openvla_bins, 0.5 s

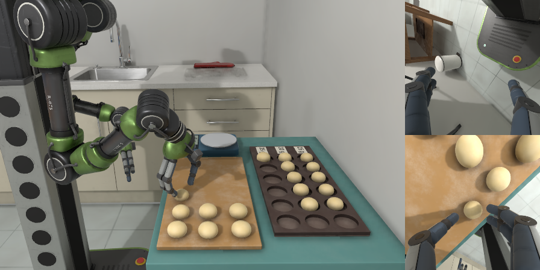R -57 132 866, 2 93 38, -71 28 -64, 49, tips 0 -33 145, 12 33 146, -12 33 146. L -296 160 1319, 21 93 -29, -22 33 92, 126, tips 0 75 145, 12 -74 147, -12 -74 147. Base. Camera 1351, -2 -93 -38

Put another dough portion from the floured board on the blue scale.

128 140 133 128 128 128 74 128 132 128 128 124 128 128 125 128 128 128 128 128 128 128 255 128 128 128 128 128 128 128 128 128 128 128 128
